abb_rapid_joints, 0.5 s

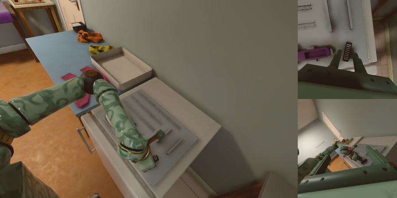R joints 22 56 20 128 -70 70 -29, 384 -196 335, 31 95 -5, 87 -30 -39, 110. L joints 95 25 -94 117 -149 103 49, 453 79 46, 35 -6 -93, -20 -98 -1, 36. Torso joints 275. Camera 300 -51 613, 42 53 -74, 84 -54 10
T_ROB_R: MoveAbsJ [21.5,56.1,20.0,127.6,-70.3,70.0,-29.0], vmax, fine, tool0;
T_ROB_R: g_MoveTo 110.0;
T_ROB_L: MoveAbsJ [94.7,25.4,-94.4,116.6,-149.3,102.6,49.3], vmax, fine, tool0;
T_ROB_L: g_MoveTo 35.9;
Set_torso [275.0];

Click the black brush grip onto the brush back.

T_ROB_R: MoveAbsJ [21.7,56.2,19.8,127.6,-70.3,70.0,-29.0], vmax, fine, tool0;
T_ROB_L: MoveAbsJ [92.0,25.2,-95.2,114.5,-151.2,99.7,49.2], vmax, fine, tool0;
